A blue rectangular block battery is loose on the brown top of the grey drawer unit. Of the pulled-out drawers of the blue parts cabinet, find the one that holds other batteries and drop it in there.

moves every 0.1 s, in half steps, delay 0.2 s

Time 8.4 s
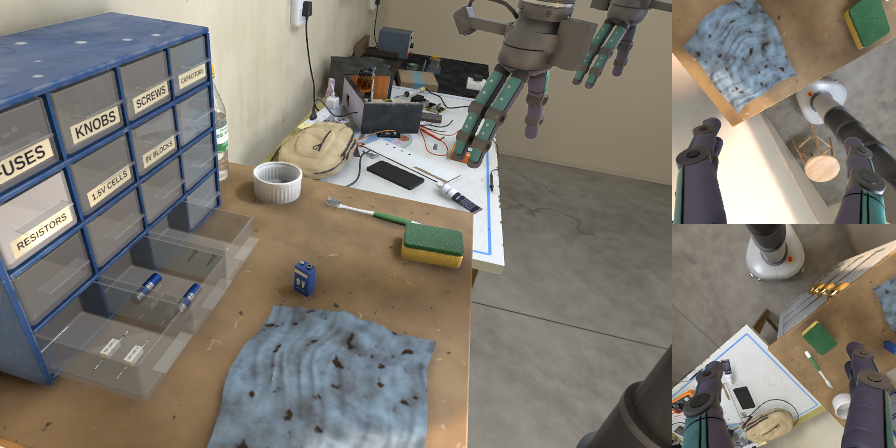C534 R585532394500600500423500436083t500450596i508549597m492549597e639478401 L537535340500600500577500564083t500550596i508451597m492451597e588470341

hold
L497502503501500501500t500496500i500504500m500504500
L492504506506498505500t500493500i500507500m500507500
L484508512511496512500t500490500i500510500m500510500
L476514521517496517500t500489500i500510500m500510500e493502505
L468518527521494521500t500491500i500511500m500511500e487504502
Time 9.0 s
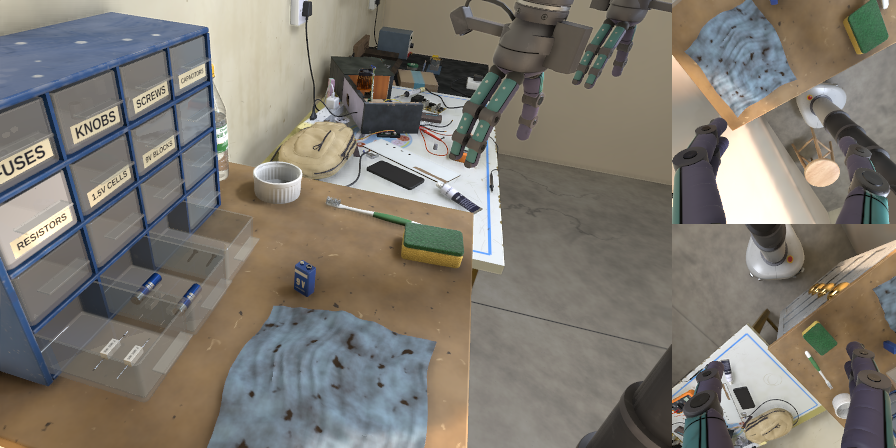C534 R585532394500600500423500436083t500450596i508549597m492549597e639478401 L536536341497600503576501565077t500545596i508456597m492456597e588470341

L461520532526494525500t500493500i500511500m500511500e481502491
L459522534527494527500t500495500i500511500m500511500e479502487
L459522534526492528500t500495500i500504500m500504500e473502479
L459524534526492528500t500494500i500504500m500504500
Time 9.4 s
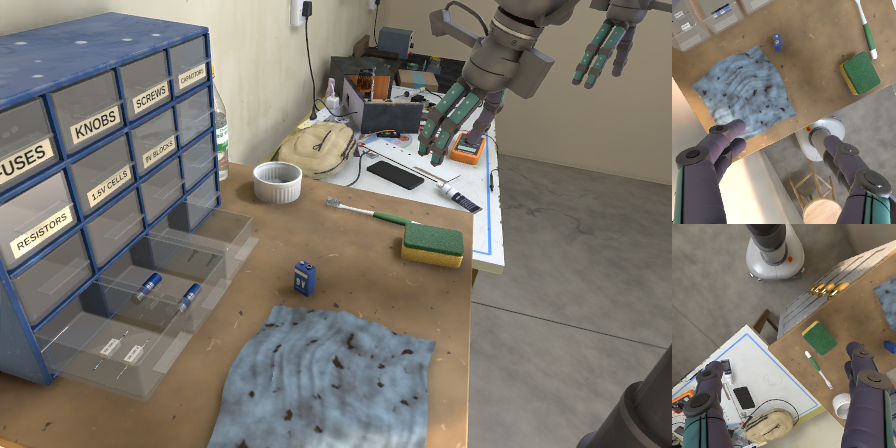C534 R585532394500600500423500436083t500450596i508549597m492549597e639478401 L528540348480596519573502568054t500534596i508469597m492469597e585470340

L459524534527494527500t500499500i500501500m500501500
L458522532526494525500t500493499i500510498m500510498
L459522531526492525500t500502500i500501500m500501500
L462524531524492527500t500499500e419554390
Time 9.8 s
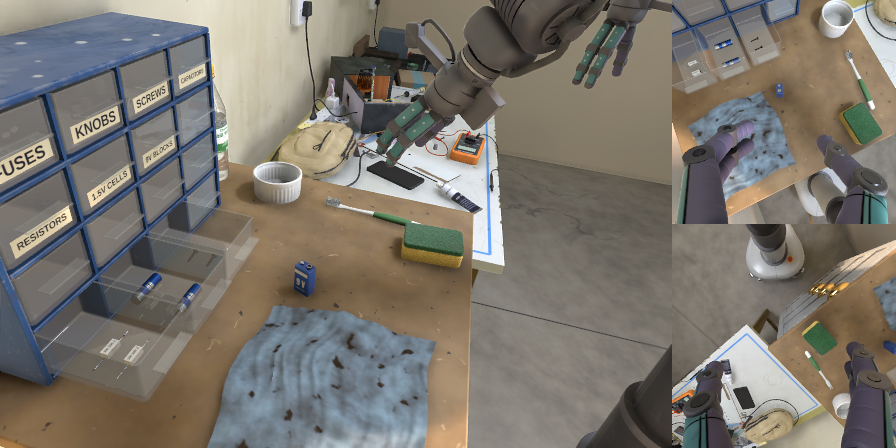C534 R585532394500600500423500436083t500450596i508549597m492549597e639478401 L519545356460585535569502572045t500530597i508474597m492474597e577471332

L461522532524492527500t500494499i500501500m500501500e420570410
L462518533526494525500t500497500i500499500m500499500e430576435
L468516527521494521500t500499500e445574454
L476514518515494516500
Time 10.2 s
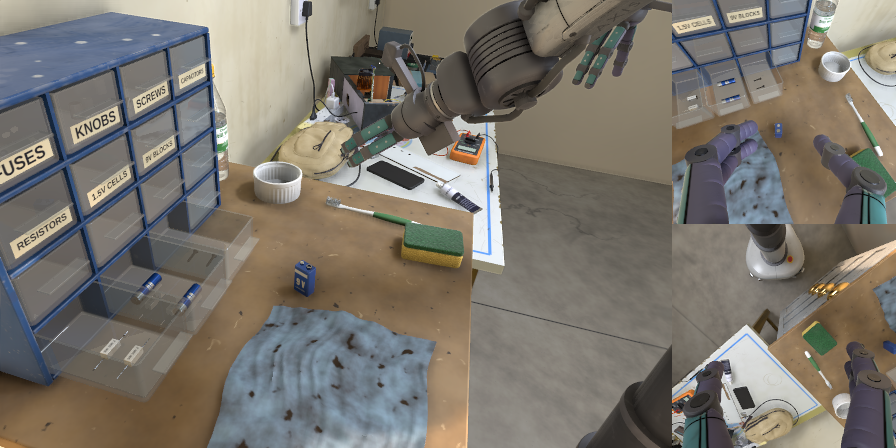C534 R585532394500600500423500436083t500450596i508549597m492549597e639478401 L509550364442566548564501577037t500525596i508477597m492477597e557485308

L485510511509496511500
L492504506506498505500
L497502503503500503500
L500500500
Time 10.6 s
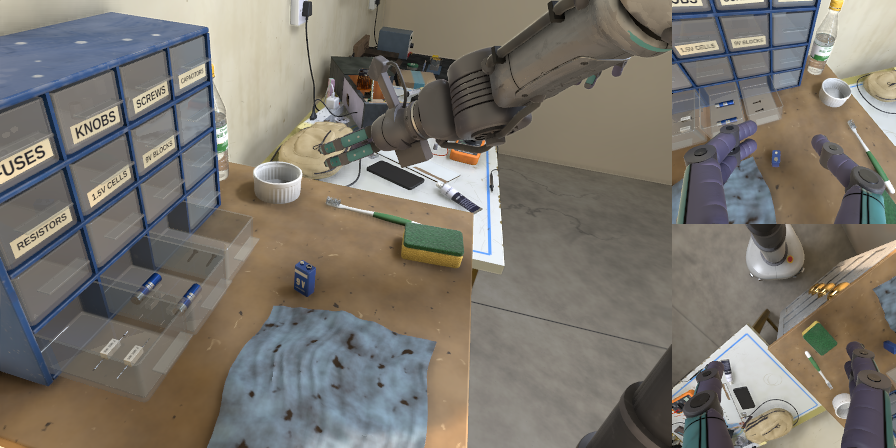C534 R585532394500600500423500436083t500450596i508549597m492549597e639478401 L505552367435556551562500579039t500526596i508476597m492476597e552495304

hold
hold
R500502500 L500502500
R500510500e500510500 L500512500e499510501
R501524499e500524500 L500524500e501524501
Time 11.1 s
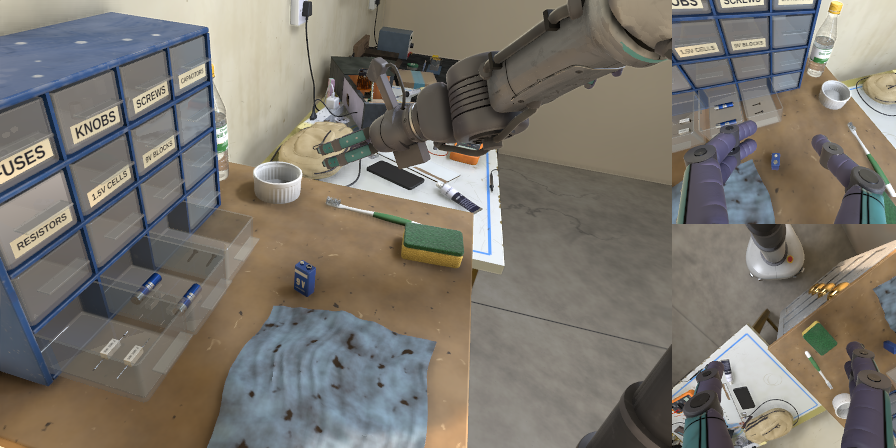C534 R585532394500600500423500436083t500450596i508549597m492549597e639478401 L505552367435556551562500578039t500526596i508475597m492475597e551495304

R503536500e500538500 L500534500e501536501
R501544501e500542500 L501544501e500544500
R500552500e497544500 L503554500e494552498
R500548500e497542500 L501550499e496548499
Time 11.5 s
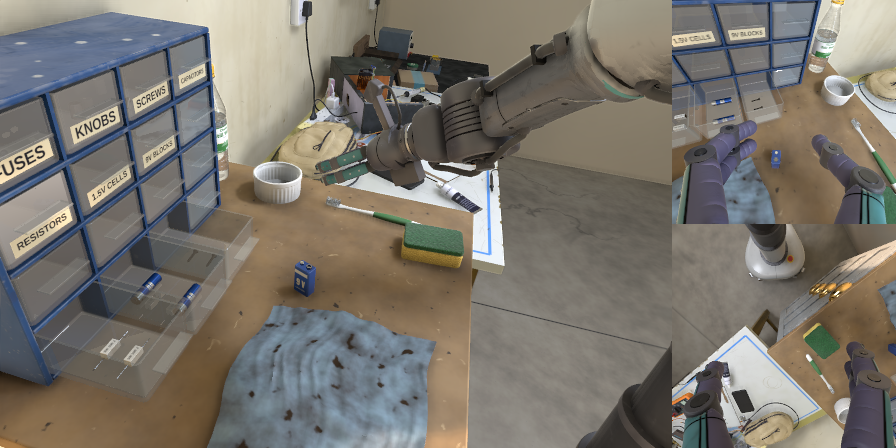C534 R585539394500600500423500436083t500450596i508549597m492549597e639483401 L505558367435556551562500578039t500526596i508475597m492475597e551500304

R500542500e500542500 L500542500e499542499
R500540500e500542500 L500538500e500540500
R500540500e500542500 L500540500e500542500
R500542500e500542500 L500542500e500542500
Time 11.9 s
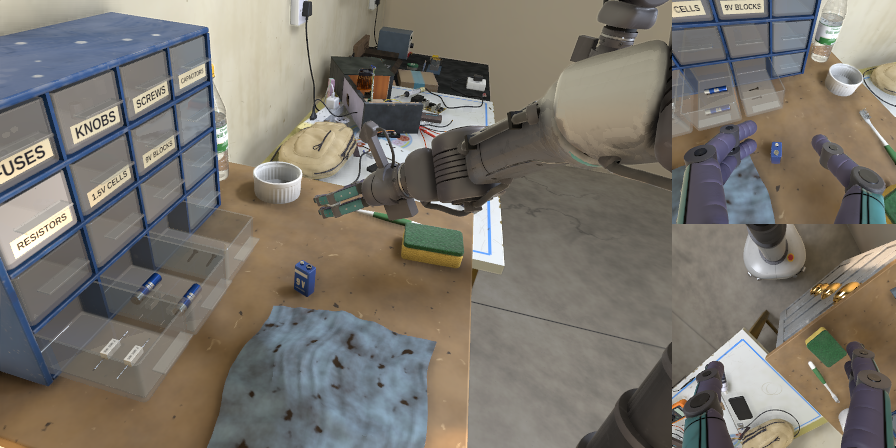C534 R585549394500600500423500436083t500450596i508549597m492549597e639492401 L505569367435556551562500578039t500526596i508475597m492475597e550510304

R501542499e500542500 L500542500e500542500
R501540499e500542500 L501540501e500540500
R501538501e500540500 L503538500e501540501
R501540501e500540500 L501540499e500540500
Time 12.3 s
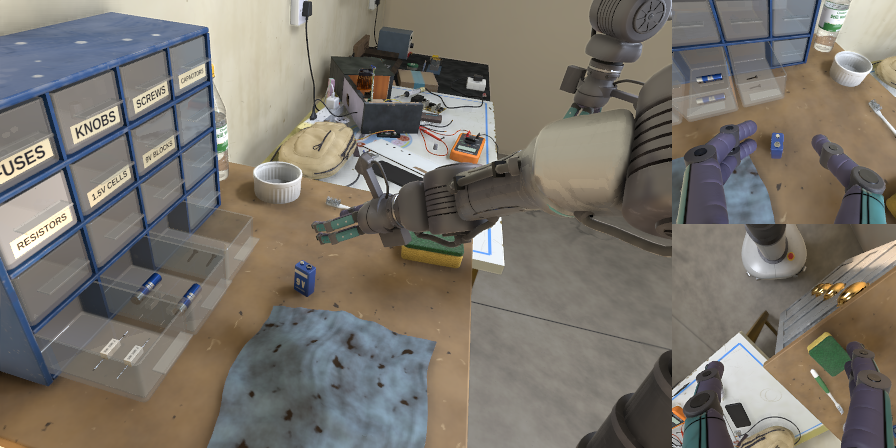C534 R585558394500600500423500436083t500450596i508549597m492549597e639501401 L505578367435556551562500578039t500526596i508475597m492475597e550520304

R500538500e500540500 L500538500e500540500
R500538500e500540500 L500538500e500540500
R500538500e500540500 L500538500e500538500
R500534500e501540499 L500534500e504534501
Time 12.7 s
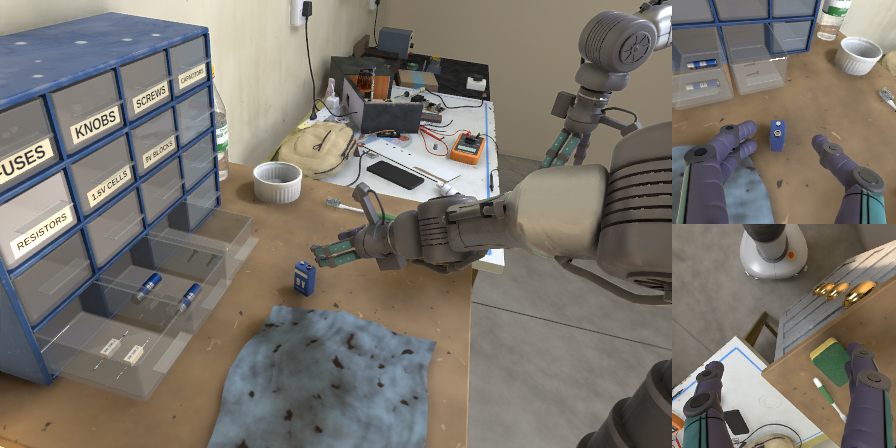C534 R585567394500600500423500436083t500450596i508549597m492549597e639510401 L505587367435556551562500578039t500526596i508475597m492475597e550528304

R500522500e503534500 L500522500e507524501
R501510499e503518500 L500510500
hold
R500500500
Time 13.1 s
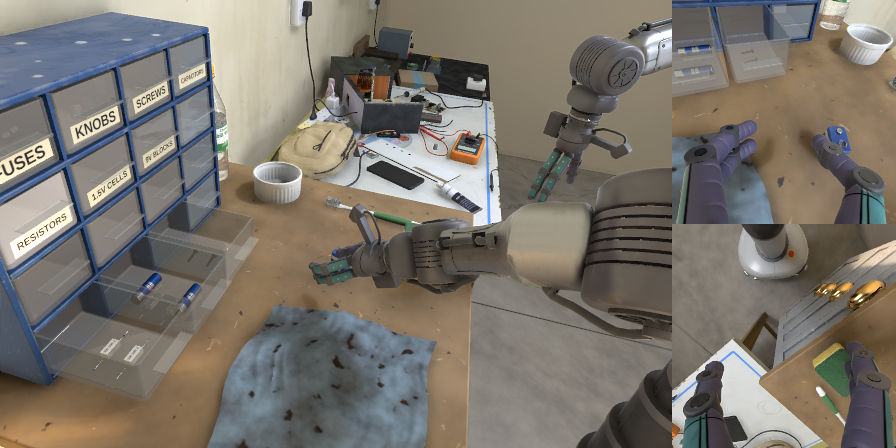C534 R585573394500600500423500436083t500450596i508549597m492549597e639518401 L505593367435556551562500578039t500526596i508475597m492475597e551536304

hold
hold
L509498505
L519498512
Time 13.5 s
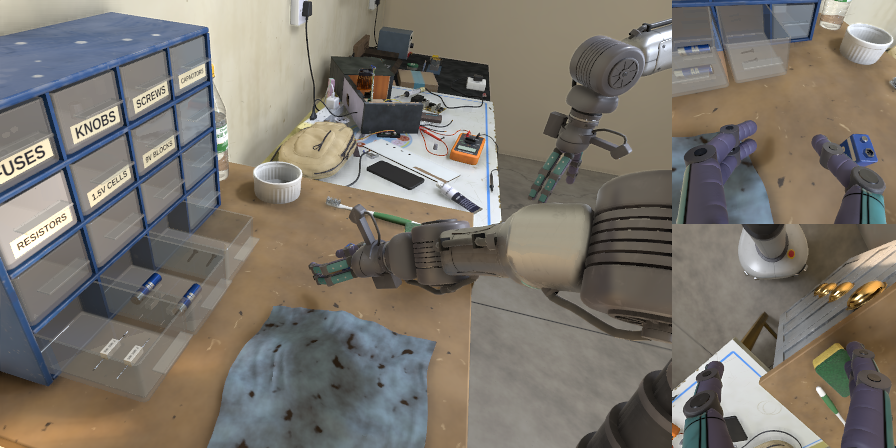C534 R585573394500600500423500436083t500450596i508549597m492549597e639519401 L505593367435556551562500578039t500526596i508475597m492475597e551536304

L534498522499498499500
L547498531498498496500t500498500i500502500m500502500
L552500538497498495500t500495500i500504500m500504500
L549504541496498496500t500494499i500504499m500504499
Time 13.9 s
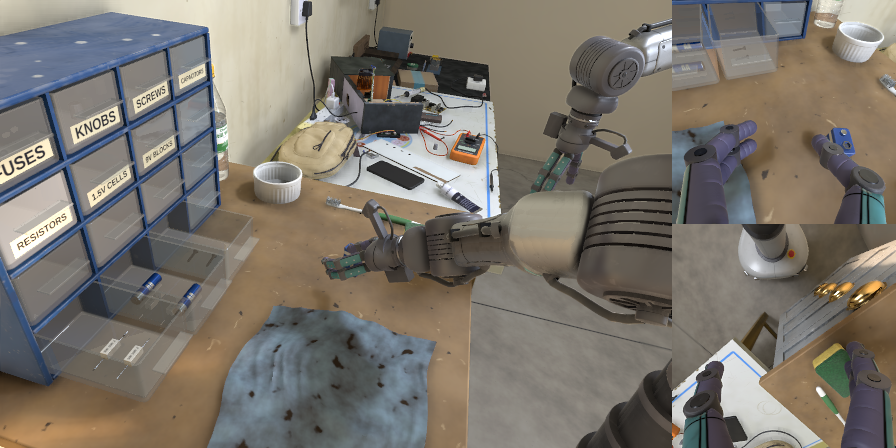C534 R585573394500600500423500436083t500450596i508549597m492549597e639519401 L512593371435557550561500579039t500526596i508476597m492476597e551534308

L528520541497498497500t500499500i500501500m500501500
L504534538498498496500t500498500i500503500m500503500
L489534530t500495500i500504500m500504500
L486526519t500495500i500505500m500505500
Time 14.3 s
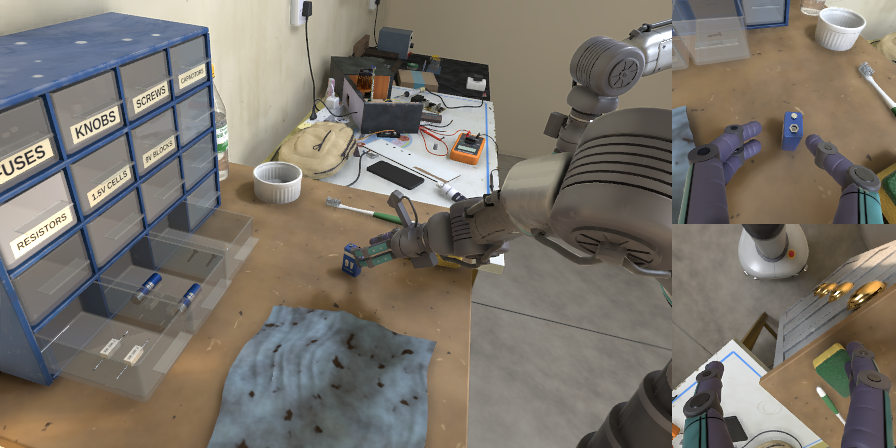C534 R585573394500600500423500436083t500450596i508549597m492549597e639519401 L518596379436560548560500580032t500522596i508479596m492479596e551532316

L488518511t500495500i500505500m500505500
L490510505t500495500i500504500m500504500
L496504502t500495500i500504500m500504500
Lt500495500i500504500m500504500
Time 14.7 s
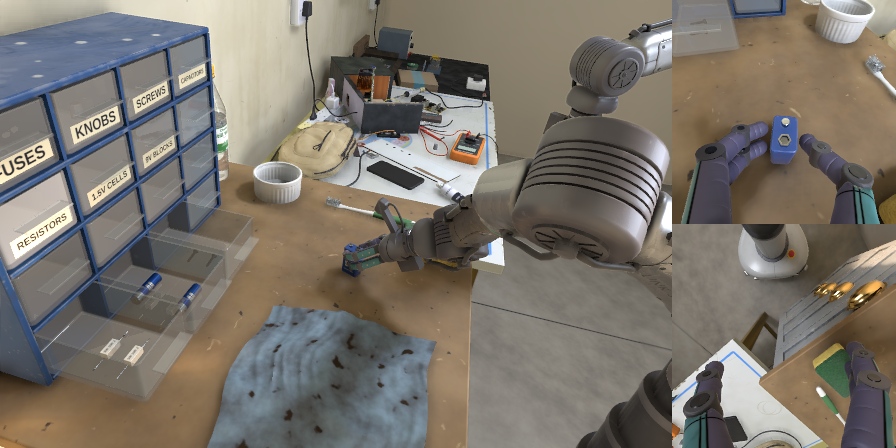C534 R585573394500600500423500436083t500450596i508549597m492549597e639519401 L516601383436561548560500580021t500516596i508484597m492484597e547536322

Lt500495500i500504500m500504500
Lt500498500i500501500m500501500
Lt500491496i500507498m500507498
Lt500483491i500513495m500513495
Lt500480489i500516493m500516493
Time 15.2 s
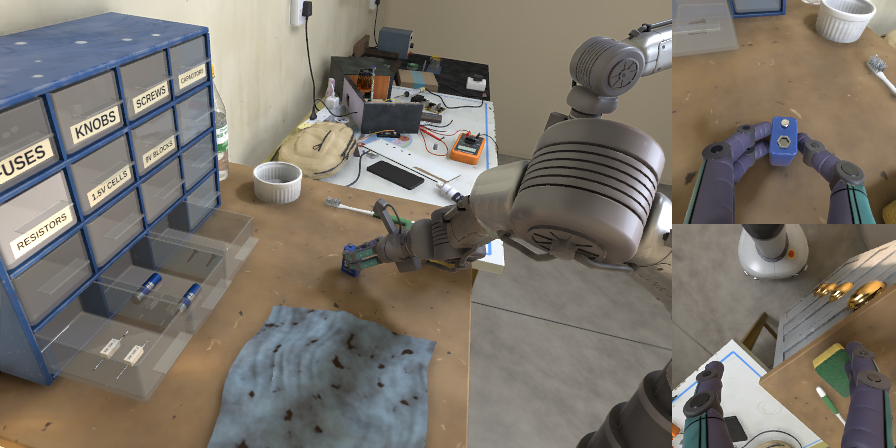C534 R585573394500600500423500436083t500450596i508549597m492549597e639519401 L515601383436560548560500580015t500513597i508486597m492486597e547537322

hold
L500498500i500517493m500517493
L499490499
L496478496500496500500
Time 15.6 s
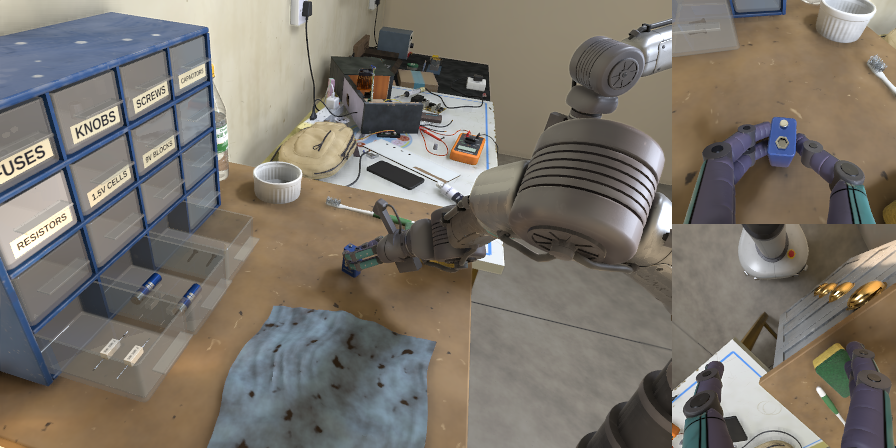C534 R585573394500600500423500436083t500450596i508549597m492549597e639519401 L515601383436560548560500580012t500511596i508487597m492487597e547537322

L485462490501492501500
L468450482500488503500
L447446469500484503500
L428448460501482501500
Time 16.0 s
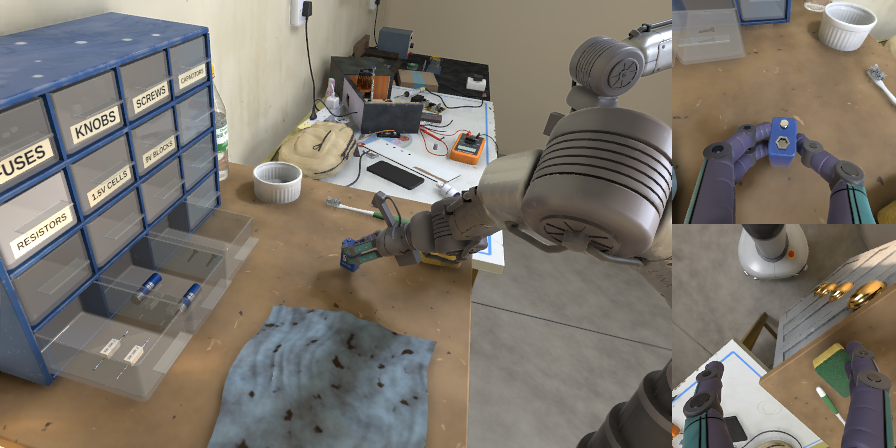C534 R585573394500600500423500436083t500450596i508549597m492549597e639519401 L514597382435560546558500582012t500511596i508487597m492487597e549534321

L416458452501482501500
L412466451499484501500
L408472453499486501500
L407478454501486501500
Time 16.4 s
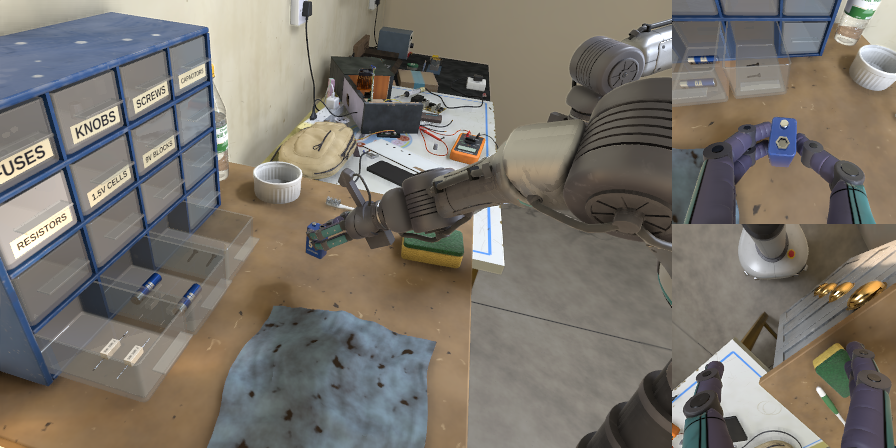C534 R585573394500600500423500436083t500450596i508549597m492549597e639519401 L497585372428559537546500589012t500511596i508487597m492487597e554528320

L405486453501484501500
L405488456500482503500
L415486470500486503500
L431488484500488503500
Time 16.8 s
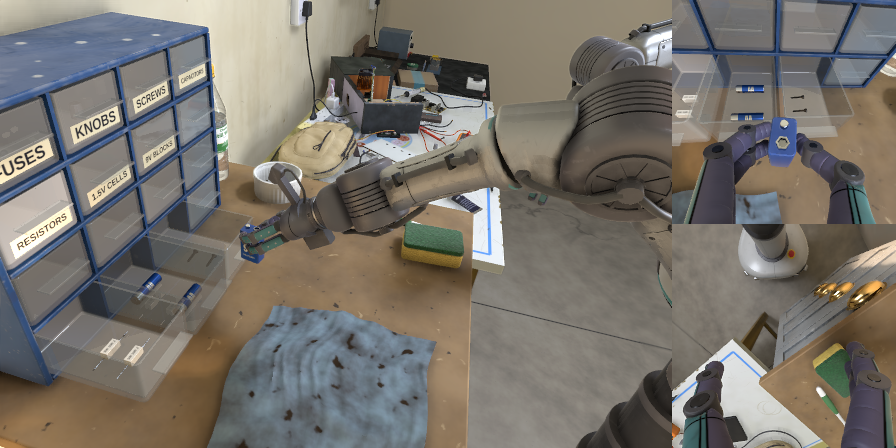C534 R585573394500600500423500436083t500450596i508549597m492549597e639519401 L476582362424558529535500594012t500511596i508487597m492487597e553530334

L451494489501490501500
L470498492501494501500
L487500497
hold
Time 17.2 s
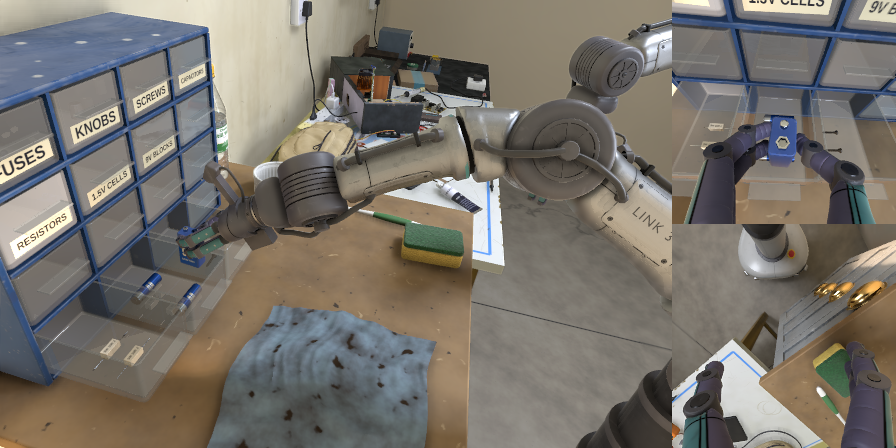C534 R585573394500600500423500436083t500450596i508549597m492549597e639519401 L462580358421557523528500596012t500511596i508488597m492487597e550541346

hold
hold
hold
L490500502
L479506505500498500500
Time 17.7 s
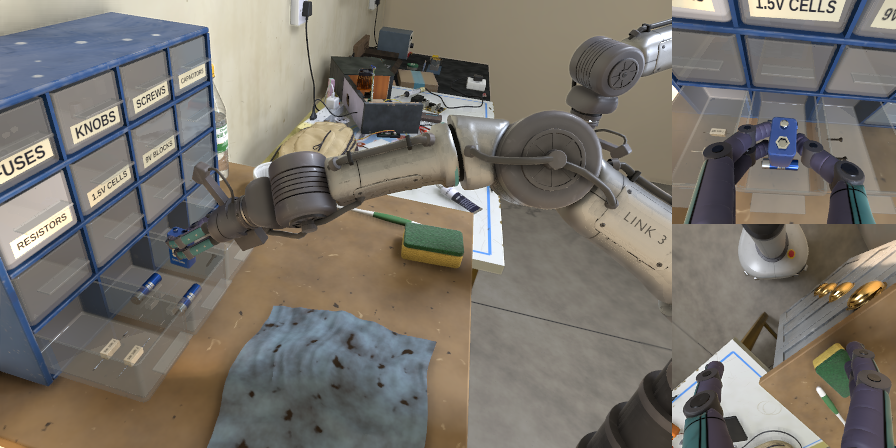C534 R585573394500600500423500436083t500450596i508549597m492549597e639519401 L462580358421557522527500596012t500511596i508488597m492487597e549542346

L469526507499498499500
L465544509
L475556507
L487558502
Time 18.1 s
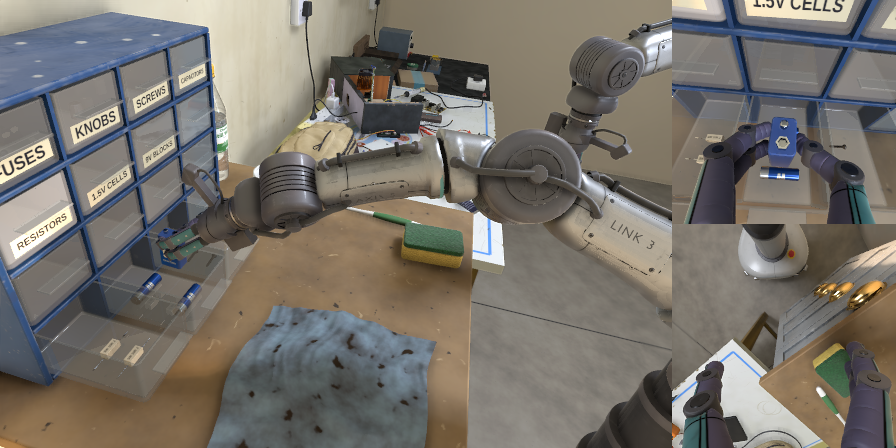C534 R585573394500600500423500436083t500450596i508549597m492549597e639519401 L457583359421557521526500596012t500511596i508488597m492487597e546549346

L494544500
L499530501
L500518500
L500510500
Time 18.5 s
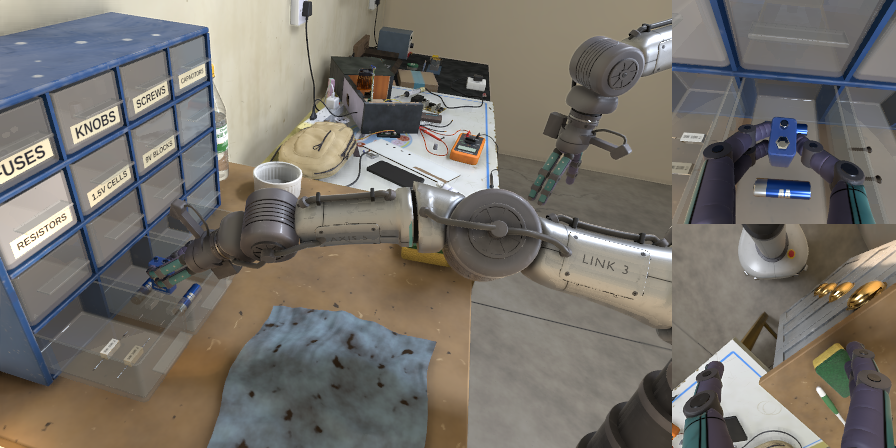C534 R585573394500600500423500436083t500450596i508549597m492549597e639519401 L454594360421558521526500596012t500511596i508488597m492487597e542563343

hold
hold
hold
hold
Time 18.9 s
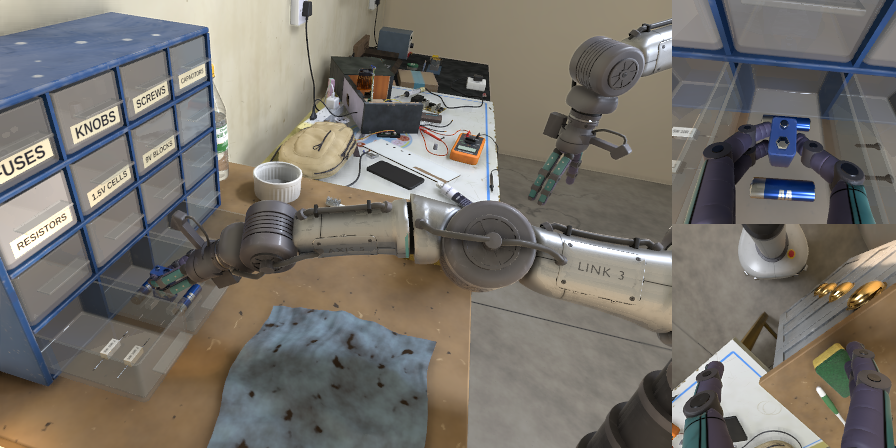C534 R585573394500600500423500436083t500450596i508549597m492549597e639519401 L454597360421557521526500596012t500511596i508488597m492487597e542565342

hold
L503498500
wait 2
L500498500
hold
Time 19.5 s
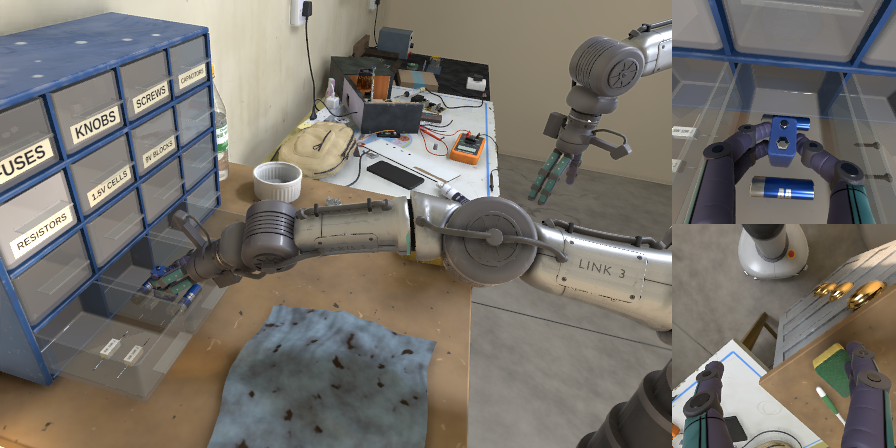C534 R585573394500600500423500436083t500450596i508549597m492549597e639519401 L454597360421557521526500596012t500511596i508488597m492487597e542564343

Lt500486493i500513495m500513495
Lt500495499i500504499m500504499
Lt500501500i500499500m500499500
hold
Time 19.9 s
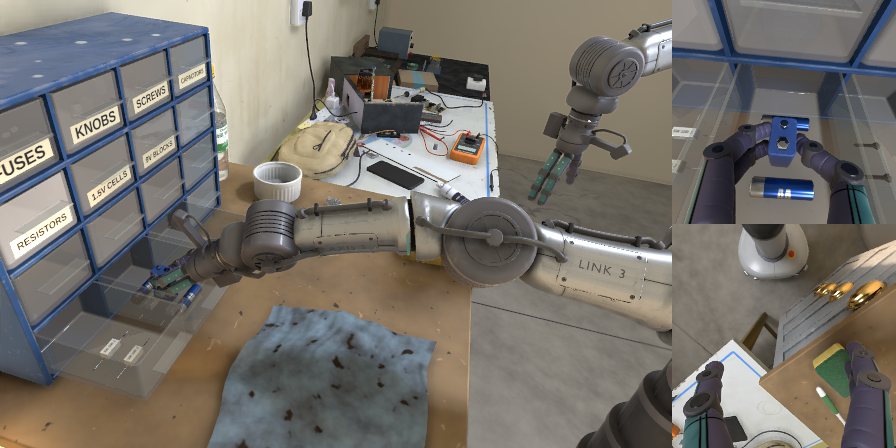C534 R585573394500600500423500436083t500450596i508549597m492549597e639519401 L454597360421557521526500596012t500511596i508487597m492487597e542564343

Lt500500499i500499500m500499500
Lt500500499i500499500m500499500
Lt500502500i500497500m500497500
Lt500504500i500497500m500497500
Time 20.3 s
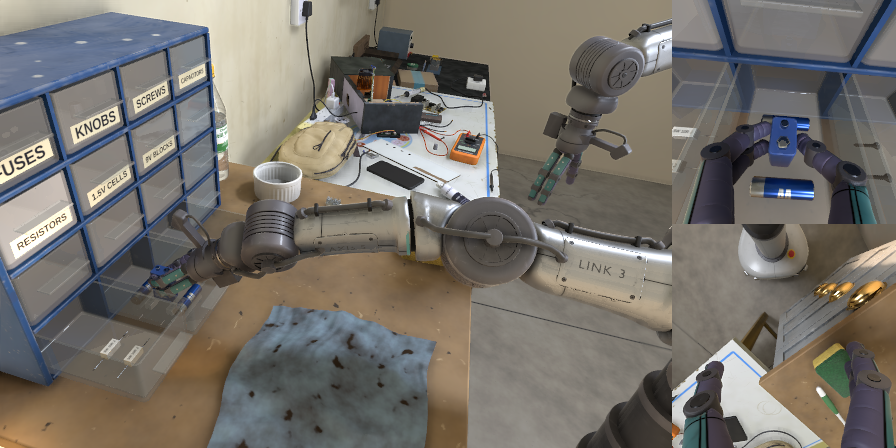C534 R585573394500600500423500436083t500450596i508549597m492549597e639519401 L454597360421557521526500596016t500513596i508485597m492485597e542564343

hold
Lt500503500
L500498500
L501490499
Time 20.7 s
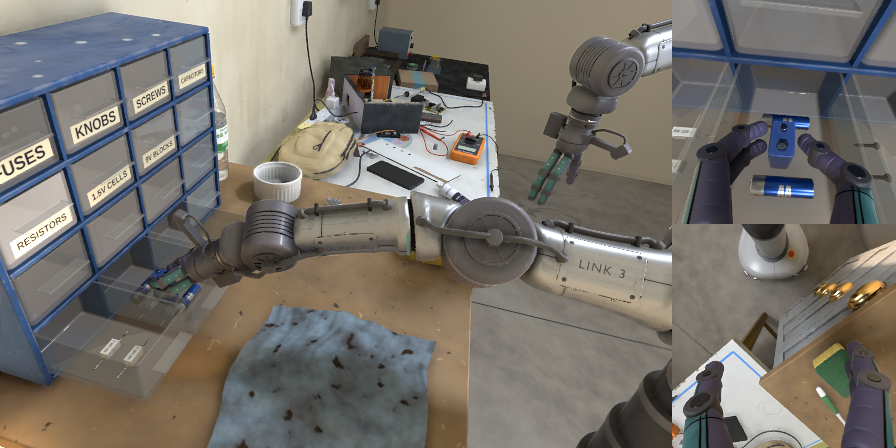C534 R585573394500600500423500436083t500450596i508549597m492549597e639519401 L454597360421557521526500596023t500517596i508483597m492483597e542564343

L508478497t500501500
L518460495
L531446493t500502500i500499500m500499500
L546436487t500505500i500495500m500495500
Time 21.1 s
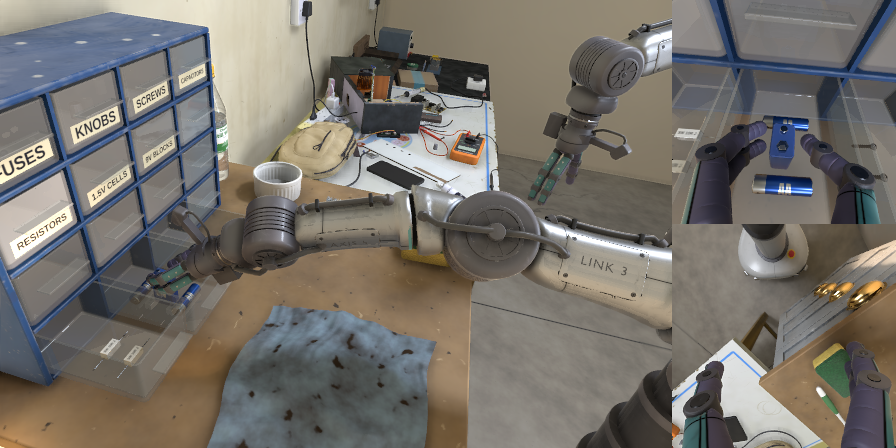C534 R585573394500600500423500436083t500450596i508549597m492549597e639519401 L455594360421557521526500596024t500518596i508482597m492482597e544557345

L560436484t500508500i500492500m500492500
L564444482t500510500i500489500m500489500e550402483
L563454484t500511500i500488500m500488500
L547468486t500512500i500488500m500488500
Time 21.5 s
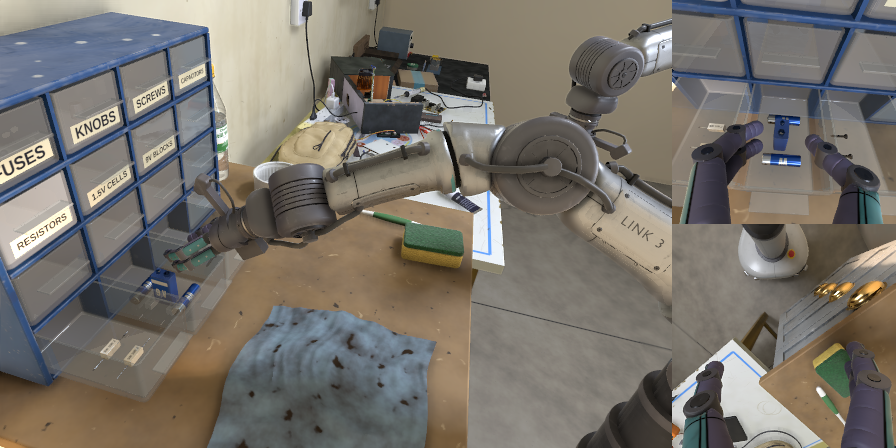C534 R585573394500600500423500436083t500450596i508549597m492549597e639519401 L463582358421557522526500596032t500522596i508479597m492479597e550539344

L531482490t500512500i500488499m500488499
L514494496t500512500i500488499m500488499
L504498498t500511500i500488500m500488500
Lt500510500i500490500m500490500
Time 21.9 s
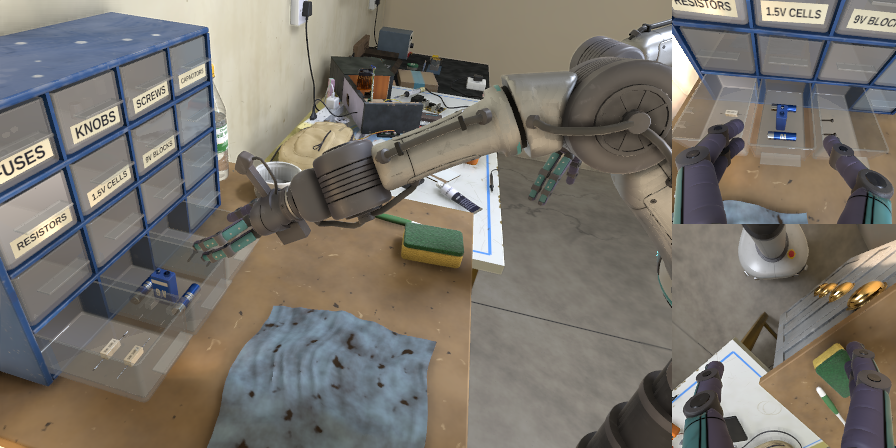C534 R585573394500600500423500436083t500450596i508549597m492549597e639519401 L474574355421557521526500596064t500538596i508463597m492463597e558526339

hold
L500500500
hold
hold
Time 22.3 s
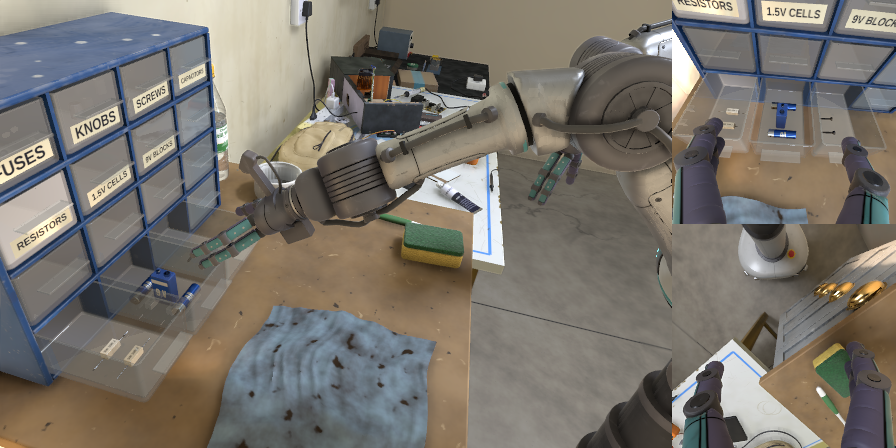C534 R585573394500600500423500436083t500450596i508549597m492549597e639519401 L474574355421557521526500596083t500549596i508451597m492451597e558526339

hold
hold
hold
hold
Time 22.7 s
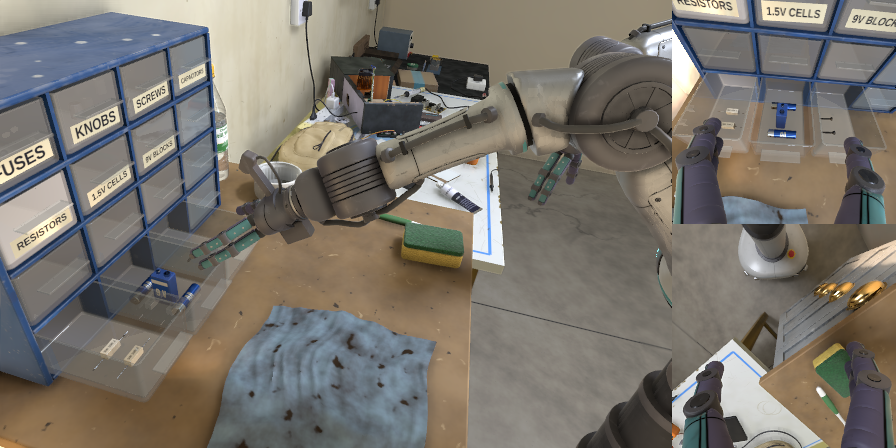C534 R585573394500600500423500436083t500450596i508549597m492549597e639519401 L474574355421557521526500597083t500550596i508451597m492451597e558526339

hold
hold
hold
hold
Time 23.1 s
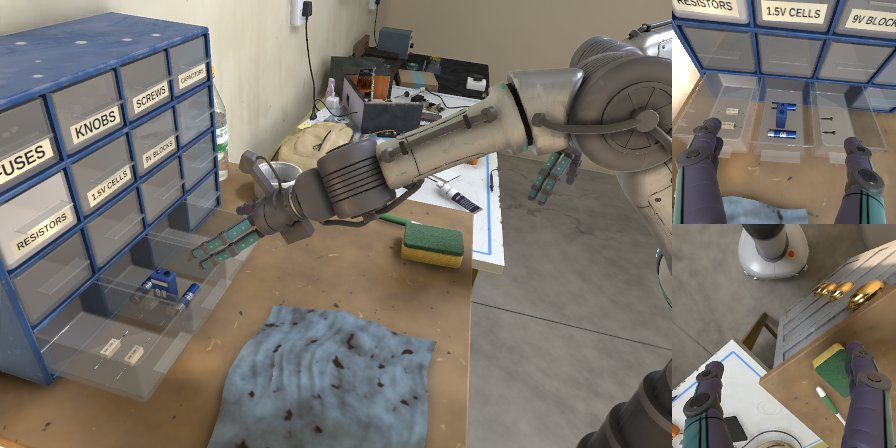C534 R585573394500600500423500436083t500450596i508549597m492549597e639519401 L474574355421557521526500597083t500550596i508451597m492451597e558526339

done
